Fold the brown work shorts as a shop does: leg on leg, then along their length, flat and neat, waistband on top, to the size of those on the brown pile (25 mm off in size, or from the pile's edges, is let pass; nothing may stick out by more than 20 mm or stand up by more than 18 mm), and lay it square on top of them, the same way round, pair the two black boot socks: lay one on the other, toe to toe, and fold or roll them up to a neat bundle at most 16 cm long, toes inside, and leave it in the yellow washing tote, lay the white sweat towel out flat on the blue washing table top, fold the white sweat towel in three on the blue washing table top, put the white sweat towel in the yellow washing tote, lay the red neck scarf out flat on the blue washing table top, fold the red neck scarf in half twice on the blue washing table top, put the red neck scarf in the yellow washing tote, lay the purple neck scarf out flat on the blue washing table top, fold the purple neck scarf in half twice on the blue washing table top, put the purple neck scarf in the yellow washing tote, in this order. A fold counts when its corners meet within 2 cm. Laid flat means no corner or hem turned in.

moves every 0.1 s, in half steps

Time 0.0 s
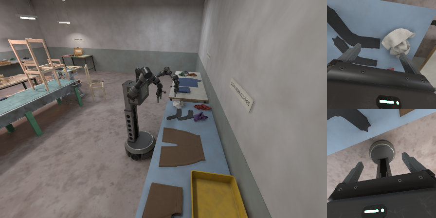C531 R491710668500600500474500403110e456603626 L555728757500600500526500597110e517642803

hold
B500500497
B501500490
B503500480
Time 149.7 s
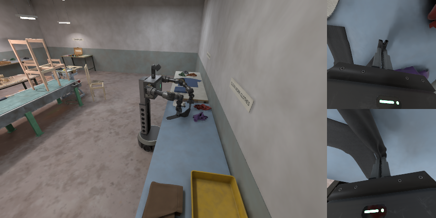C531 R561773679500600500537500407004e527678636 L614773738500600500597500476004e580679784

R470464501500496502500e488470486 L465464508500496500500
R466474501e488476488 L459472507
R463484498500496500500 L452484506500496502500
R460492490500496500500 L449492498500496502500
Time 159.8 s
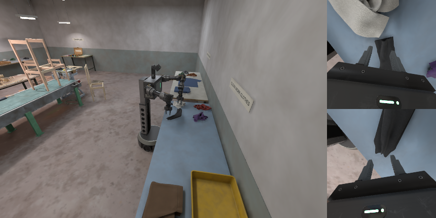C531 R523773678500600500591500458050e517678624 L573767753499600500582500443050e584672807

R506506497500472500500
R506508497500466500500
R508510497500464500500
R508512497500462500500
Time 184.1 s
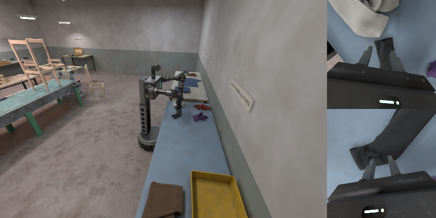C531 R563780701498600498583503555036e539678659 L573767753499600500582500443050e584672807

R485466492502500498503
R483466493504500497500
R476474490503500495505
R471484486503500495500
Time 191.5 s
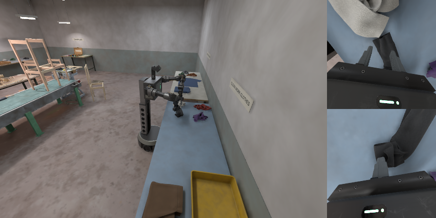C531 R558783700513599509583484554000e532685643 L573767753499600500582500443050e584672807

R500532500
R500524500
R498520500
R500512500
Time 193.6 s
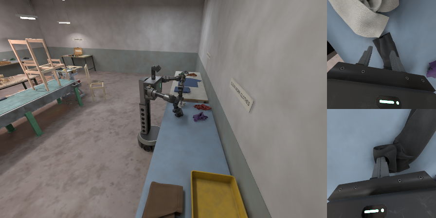C531 R559790700513599509583484554007e532691643 L573767753500600500582500443050e584672807

R509500507
R509498507500500500516
R509498505
R507498505500500498510
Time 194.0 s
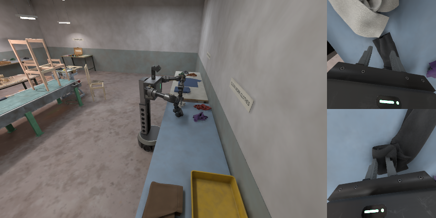C531 R560789701513599509583484554024e532691645 L573767753500600500582500443050e584672807

R507500505
R507500507500500500509
R509500507
R509500505500500500507
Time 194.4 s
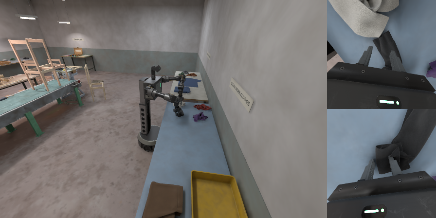C531 R562789702513599509583484554040e533691646 L573767753500600500582500443050e584672807

R509500505
R507502505500500500509
R507502507
R507502507500500500506
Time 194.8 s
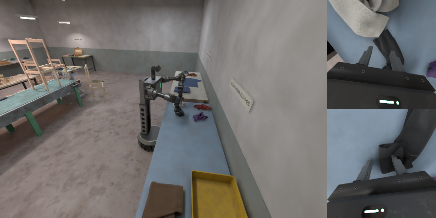C531 R564790703513599509583484554056e534691648 L573767753500600500582500443050e584672807

R509500505
R507500503
R505500503
hold
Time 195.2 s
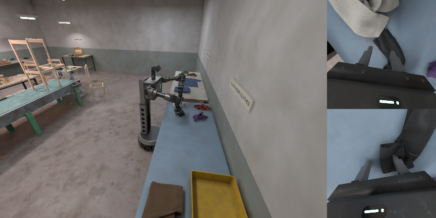C531 R565790704513599509583484554062e535691649 L573767753500600500582500443050e584672807

R500500500
hold
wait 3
R500500500498500500500 L500502498500500500497
R500500500498500502500 L501506496500498500490
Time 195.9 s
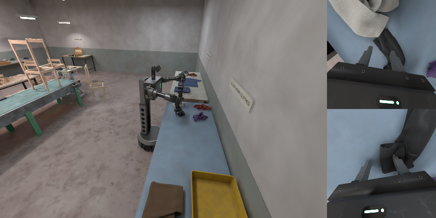C531 R565790704513599509583484554062e535691649 L573767753500600500582500443050e584673807

R500498500497500505500 L503512493500494500500
R500496500497500505500 L505518491500490500488
R500496500495500507500 L506524489500488500500
R500496500493500509500 L506532485500484500486
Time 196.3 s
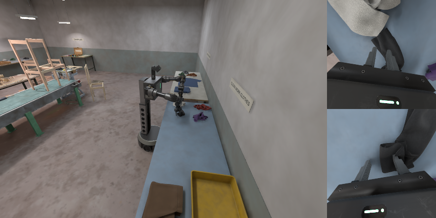C531 R565789704510599506583488554062e536690651 L574770751499600500586501448028e584676805

R500496500492498511500 L508538485500482500500
R500498500490498514500 L508546485500482500495
R500498500492500513500 L506548487500484500500
R500496502492500511500 L506548487500488498500
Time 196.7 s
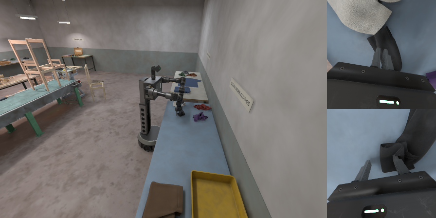C531 R565789704501600501584499555062e539689658 L576780748499600500591501459009e584683801

R500496500493500509500 L504542489500492498500
R498498500495500509500 L503538491500494500492
R498500498495500507500 L501530496500494500500
R500500500495500505500 L502524498
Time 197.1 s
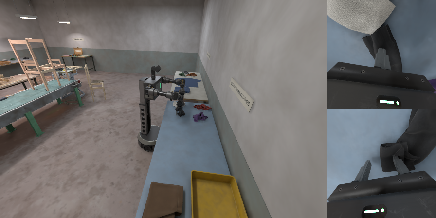C531 R565788704495600497583506555062e540688662 L576788746499600500593501464000e584690799

L502516498500496500500
R500500500498500502500 L502510498
R500500500 L500504498
hold
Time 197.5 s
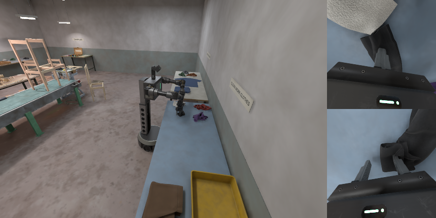C531 R565788704493600495583509555062e541688664 L577790745499600500594501466000e583692798

hold
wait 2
R500502500 L500502500
R500504500 L500504500
R498504500
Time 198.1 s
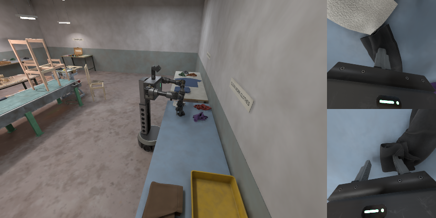C531 R565788704493600495583509555062e541689664 L577790745499600500594501466000e583692798

R498504500 L500504500
L500504500
L500504500
R500502500 L500504500
R500504500
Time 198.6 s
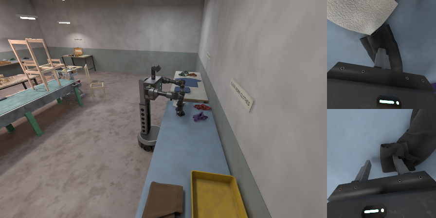C531 R565789704493600495583508555062e541689664 L577791745499600500594501466000e583692798

hold
L500504500
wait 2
R500502498
R497504496
R495504495 L500504498
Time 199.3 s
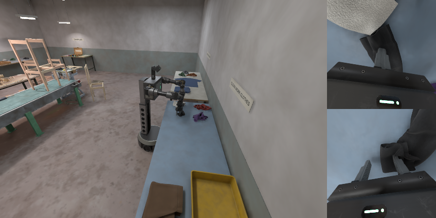C531 R565789704493600495583508555063e541689664 L577791745499600500594501466000e583692798

R493502493 L497504496
R490502487 L497504494
R485502484 L496504490
R483502480 L496504488
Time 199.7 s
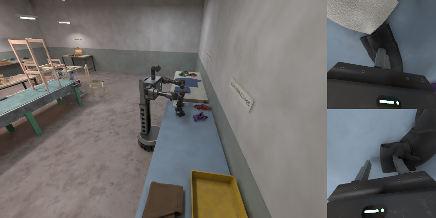C531 R563789702493600495583508555063e540689661 L576791745499600500594501466000e583693797

R480502479 L496504486
R478502475 L496504486
R476502474 L496504485
R476502474 L496504485
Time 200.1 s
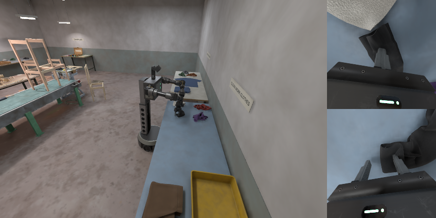C531 R559789698493600495583508555063e538689656 L576791742499600500594501466000e583693795

R476502474 L496504485
R476500474 L494504485
R476500474 L494504485
R476502474 L496504485
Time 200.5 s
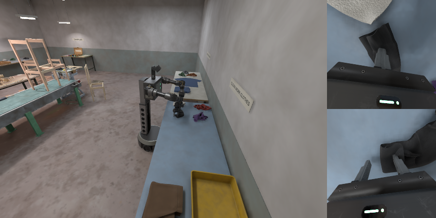C531 R554789693493600495583508555063e535689650 L575791739499600500594501466000e582693792

R476502474 L496504485
R476502474 L496504485
R476500475 L494504485
R476502475 L494504485
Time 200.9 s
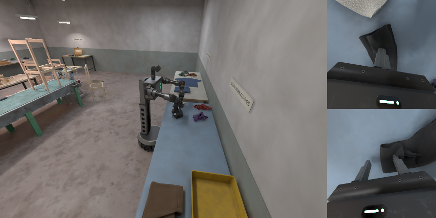C531 R549789688493600495583508555063e532689644 L574791736499600500594501466000e581694789

R476502475 L496504485
R478502473 L496502485
R478500475 L496504486
R478502479 L496504488
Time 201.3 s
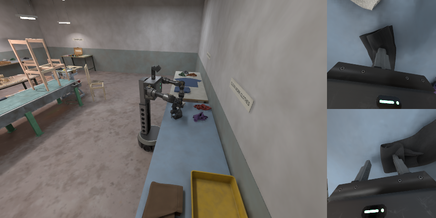C531 R544789683493600495583508555063e529688639 L573791734499600500594501466000e580694787

R481502481 L496502488
R485502484 L496504490
R488502488 L497504492
R491502491 L499504494
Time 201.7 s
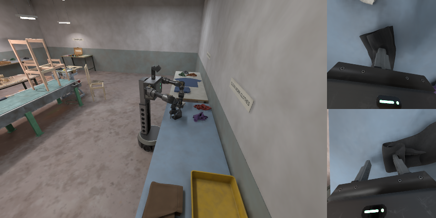C531 R540789680493600495583508555063e526688635 L572791732499600500594501466000e580694785

R493502493 L499504496
L500502498
hold
hold
R502500500500500500497 L500500498
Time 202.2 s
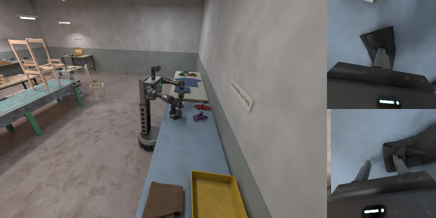C531 R540789679493600495583508555063e526689634 L572791731499600500594501466000e580694785

R502496500502500498491 L500496498500500498510
R502490500503500495500 L500488500500502498507
R504486501505500493488 L500480502500502500510
R507482505507500491500 L500470502500504500500
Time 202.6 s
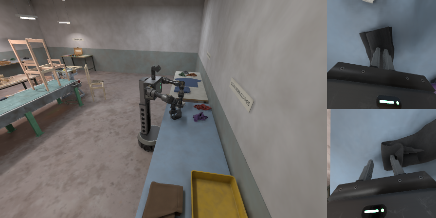C531 R540787679496600497584505555041e524687632 L572789731500600500594500465008e580692785

R507480509510502486489 L500466502500506498508
R509486509512502484500 L501464504500514498500
R511494508511500482490 L501464508500522500506
R513498508511500482500 L500466512500528502500
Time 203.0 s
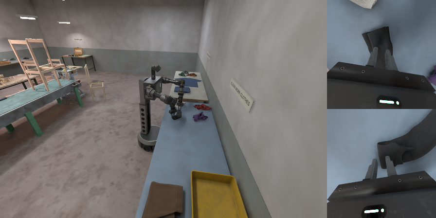C531 R542785680507600504584492554020e519687627 L572782732501600500590499456022e581687787

R514498510513500482490 L501468518500528500507
R514498510513500482500 L501472520500528500500
R513498508513500480490 L501474520500528500506
R511498506513500480500 L499476520500528500500
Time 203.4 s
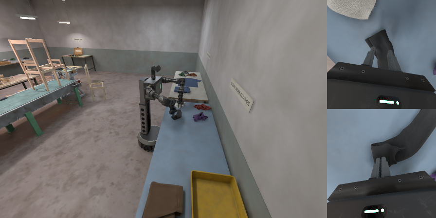C531 R545784682520597513581476553000e513690621 L573775736501600500579499439035e582682791

R507500505511500482500 L499478520500530500503
R505502503506500489500 L499480518500530500500
R500504502 L501482516502528500504e502474512
R500508502 L503484516502528500500e499472506
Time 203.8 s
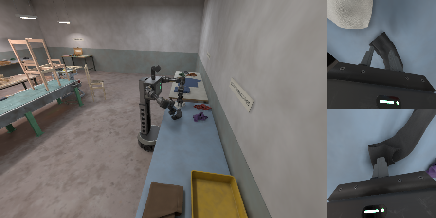C531 R546785683528594518579466551000e508694617 L573771740501600500564499424042e583677794

R500514500 L502486514500528502500e499482508
R500516500 L500488512500526502500
R500512500 L500490512500522500504
R500510500 L500494510500518500500
